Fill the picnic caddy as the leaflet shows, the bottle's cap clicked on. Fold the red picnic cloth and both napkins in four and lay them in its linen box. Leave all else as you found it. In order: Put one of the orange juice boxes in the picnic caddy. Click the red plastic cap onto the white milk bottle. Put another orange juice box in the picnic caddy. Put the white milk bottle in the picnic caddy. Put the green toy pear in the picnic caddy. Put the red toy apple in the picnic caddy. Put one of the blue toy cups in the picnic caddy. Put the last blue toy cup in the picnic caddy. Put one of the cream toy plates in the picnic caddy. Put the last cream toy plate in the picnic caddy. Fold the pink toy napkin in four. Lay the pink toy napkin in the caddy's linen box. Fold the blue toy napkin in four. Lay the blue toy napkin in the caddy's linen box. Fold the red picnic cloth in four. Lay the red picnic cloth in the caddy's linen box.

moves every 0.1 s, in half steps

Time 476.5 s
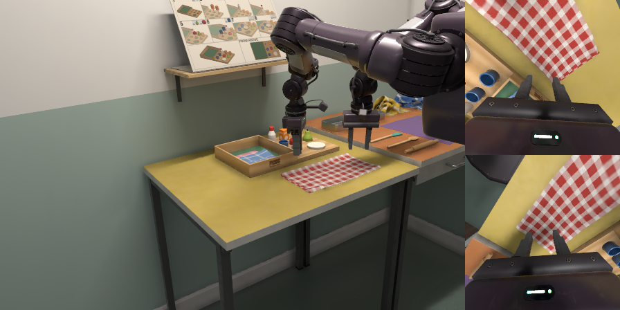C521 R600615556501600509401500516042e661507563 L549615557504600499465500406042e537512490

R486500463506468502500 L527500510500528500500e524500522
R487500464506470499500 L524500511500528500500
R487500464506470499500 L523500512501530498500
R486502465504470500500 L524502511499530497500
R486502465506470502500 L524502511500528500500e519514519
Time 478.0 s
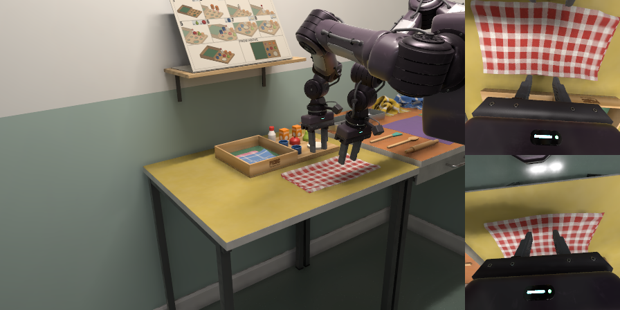C521 R585618537490598518414500450042e644506554 L569618566504600494414500450042e554515503

hold
hold
hold
L499500497
hold
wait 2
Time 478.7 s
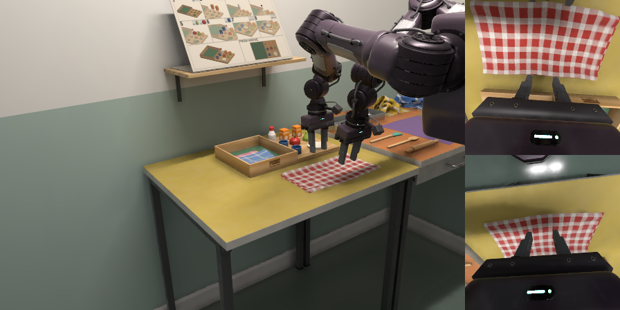C521 R585618537489598518413500450042e645506554 L568618566504600494413500450042e554515503

R502514501 L501516498
R503530499 L502532497e498538506
R501538498 L504538498
R500536500e486518496 L502536497
R501534498e488518497 L502534497
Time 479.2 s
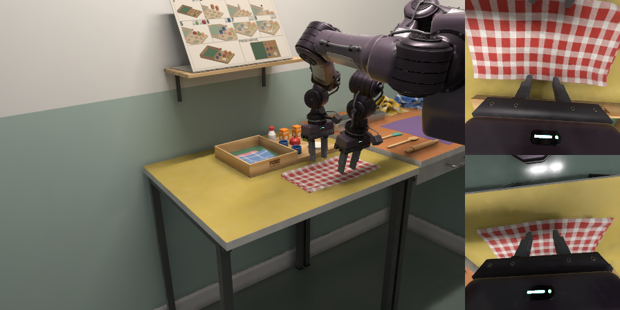C521 R585626538490598518413500450042e642510554 L569626566504600493413500450042e554521504

R502530497 L502530497
R501524498 L502524497
R501516498 L501516498
R501510498 L501514498e501524503
R500506500 L501508498e500526500
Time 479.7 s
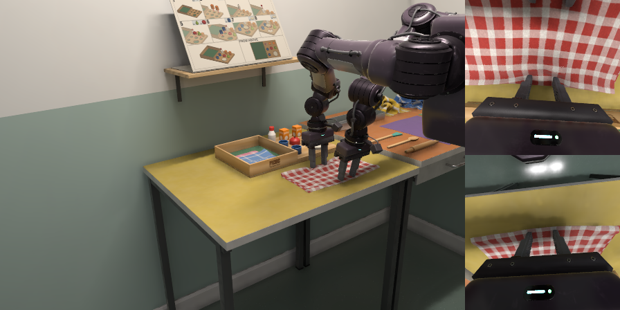C521 R585632537490598518413500450042e640515554 L569633566504600494413500450042e555526505

R501502498 L501502498e501514503
R501502498
hold
R502500501
hold
hold
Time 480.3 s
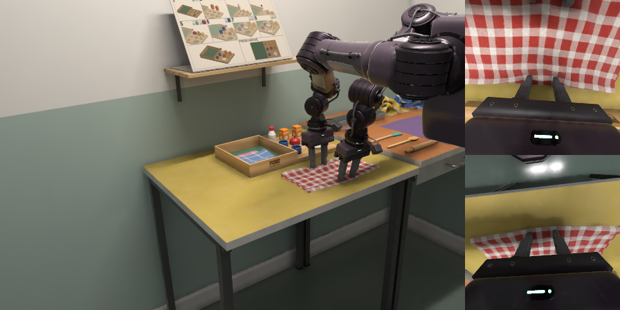C521 R585632537489598518413500450042e640516554 L569633566504600494413500450042e554528505

R500492500502500501500 L502502497500500500500
R498484503503500502500
R491486514505500503500
R490496520507500504500
R493504515
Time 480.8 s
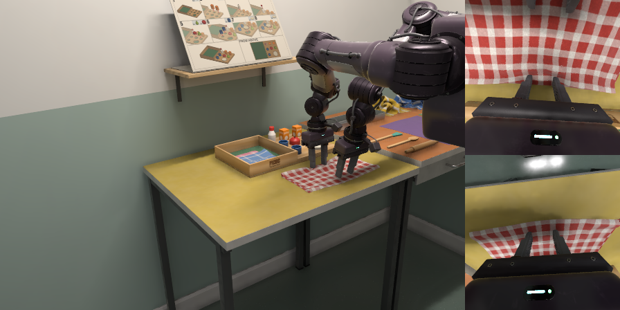C521 R584630540487597522413500450042e641514554 L569633566504600494414500450042e554527505

R498510503
R501510498
R501506498
hold
hold
R501502498500500500494 L502502497500500500494
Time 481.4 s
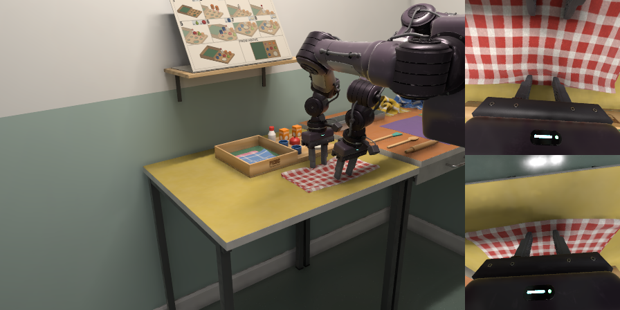C521 R583632541487597522413500450042e640516554 L569633566504600494414500450042e554527505

hold
hold
hold
hold
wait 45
R503502499500500500494 L500502496500500500494
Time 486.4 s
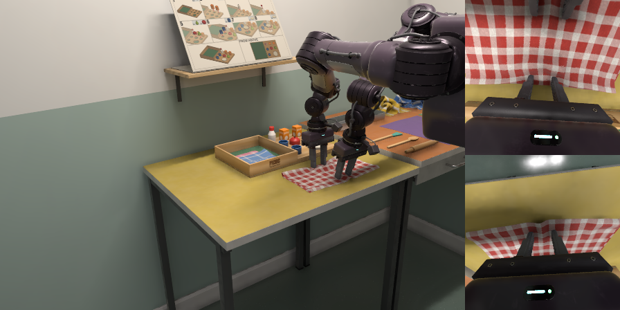C521 R583632541487597522413500450036e640516554 L569633566503600494414500450036e554527505

hold
hold
hold
hold
R501502498500500500497 L501502498498500499497
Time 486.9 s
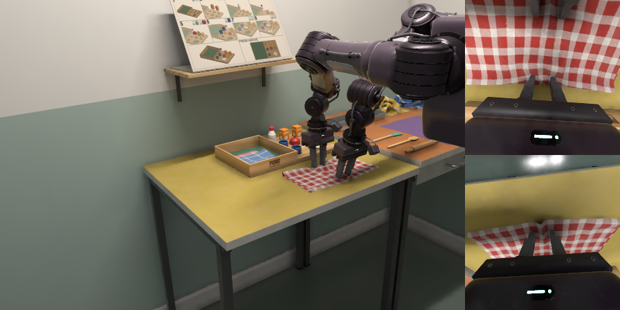C521 R583632541487597522413500450027e640516554 L569633566504600494414500450027e553527504

hold
hold
hold
R501502498500500500496 L502502497500500500496
hold
